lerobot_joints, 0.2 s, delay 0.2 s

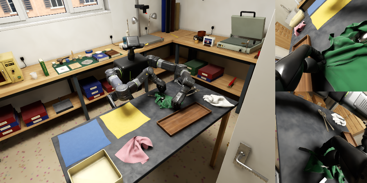R joints 101 17 -82 125 62 -80 65, 366 77 34, 1 -1 -100, 70 71 0, 0, tips 12 43 123, 21 52 124, 8 54 125, -10 43 56, -22 42 51. L joints 95 19 -75 63 107 -74 -49, 593 15 14, 0 -1 -100, 0 100 -1, 0, tips 16 -50 122, 25 -51 124, 6 -49 124, -10 -43 56, -22 -42 51. Torso joints 176. Base. Camera 1252 -754 823, -70 46 -54, 59 80 -8
{"right_j1.pos": 101.2, "right_j2.pos": 16.6, "right_j3.pos": -82.2, "right_j4.pos": 125.1, "right_j5.pos": 62.2, "right_j6.pos": -79.8, "right_j7.pos": 64.7, "right_grip.pos": 0, "right_thumb_x.pos": 12.1, "right_thumb_y.pos": 43.0, "right_thumb_z.pos": 122.8, "right_index_x.pos": 20.8, "right_index_y.pos": 51.7, "right_index_z.pos": 124.4, "right_middle_x.pos": 7.7, "right_middle_y.pos": 54.5, "right_middle_z.pos": 124.8, "right_ring_x.pos": -9.8, "right_ring_y.pos": 43.3, "right_ring_z.pos": 55.7, "right_little_x.pos": -22.1, "right_little_y.pos": 42.1, "right_little_z.pos": 51.1, "left_j1.pos": 94.8, "left_j2.pos": 18.8, "left_j3.pos": -75.3, "left_j4.pos": 63.3, "left_j5.pos": 107.3, "left_j6.pos": -73.9, "left_j7.pos": -48.9, "left_grip.pos": 0, "left_thumb_x.pos": 16.0, "left_thumb_y.pos": -49.6, "left_thumb_z.pos": 121.9, "left_index_x.pos": 24.7, "left_index_y.pos": -50.6, "left_index_z.pos": 124.3, "left_middle_x.pos": 6.5, "left_middle_y.pos": -48.8, "left_middle_z.pos": 123.9, "left_ring_x.pos": -10.2, "left_ring_y.pos": -43.4, "left_ring_z.pos": 55.9, "left_little_x.pos": -21.8, "left_little_y.pos": -42.0, "left_little_z.pos": 51.1, "t1.pos": 176.1, "forward.pos": 0.0, "left.pos": 0.0, "turn_left.pos": 0.0}

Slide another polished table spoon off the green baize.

{"right_j1.pos": 101.4, "right_j2.pos": 15.9, "right_j3.pos": -82.1, "right_j4.pos": 125.3, "right_j5.pos": 62.4, "right_j6.pos": -80.1, "right_j7.pos": 65.1, "right_grip.pos": 0, "right_thumb_x.pos": 23.1, "right_thumb_y.pos": 72.0, "right_thumb_z.pos": 106.8, "right_index_x.pos": 19.7, "right_index_y.pos": 38.1, "right_index_z.pos": 118.1, "right_middle_x.pos": 4.3, "right_middle_y.pos": 34.9, "right_middle_z.pos": 112.2, "right_ring_x.pos": -9.9, "right_ring_y.pos": 43.5, "right_ring_z.pos": 55.5, "right_little_x.pos": -21.5, "right_little_y.pos": 41.3, "right_little_z.pos": 50.7, "left_j1.pos": 94.3, "left_j2.pos": 18.8, "left_j3.pos": -75.7, "left_j4.pos": 63.3, "left_j5.pos": 106.8, "left_j6.pos": -73.4, "left_j7.pos": -49.1, "left_grip.pos": 0, "left_thumb_x.pos": 19.7, "left_thumb_y.pos": -75.3, "left_thumb_z.pos": 106.8, "left_index_x.pos": 19.9, "left_index_y.pos": -37.4, "left_index_z.pos": 117.9, "left_middle_x.pos": 4.2, "left_middle_y.pos": -35.6, "left_middle_z.pos": 115.7, "left_ring_x.pos": -10.6, "left_ring_y.pos": -42.9, "left_ring_z.pos": 56.4, "left_little_x.pos": -21.4, "left_little_y.pos": -41.9, "left_little_z.pos": 51.4, "t1.pos": 175.7, "forward.pos": -0.1, "left.pos": 0.0, "turn_left.pos": 0.0}
